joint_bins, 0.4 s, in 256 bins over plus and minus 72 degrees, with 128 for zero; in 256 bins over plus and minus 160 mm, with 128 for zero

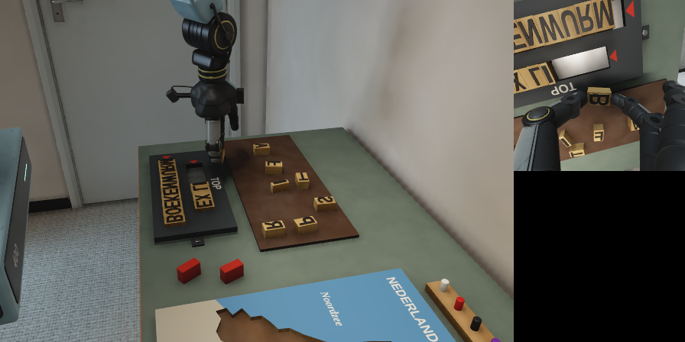R joints -39 36 -3 115 10 23 -38, 544 381 65, 5 9 -99, 41 91 11, 36, tips 0 -31 176, 30 107 170, 0 28 178, -30 106 170. Torso joints 494. Camera 285 -516 536, 32 81 -50, 93 -37 1

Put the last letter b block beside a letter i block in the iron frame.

150 128 152 130 108 131 76 36 128 128 128 128 128 128 128 128 128 128 128 128 128
